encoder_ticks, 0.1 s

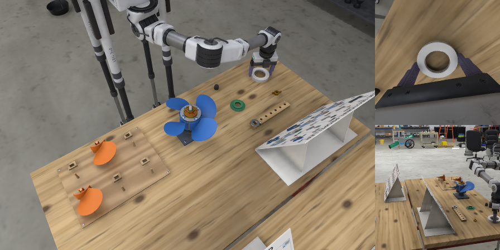R joints -8 98 -103 91 -82 77 -53, 581 436 19, 0 0 -100, 50 86 0, 93. Torso joints 638. Base. Camera 1177 -411 952, -48 32 -82, 57 82 -1
1960,3160,877,3084,1113,2922,1447,93,638,0,0,2048

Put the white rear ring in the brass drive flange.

1963,3164,880,3086,1116,2925,1447,83,638,0,0,2048
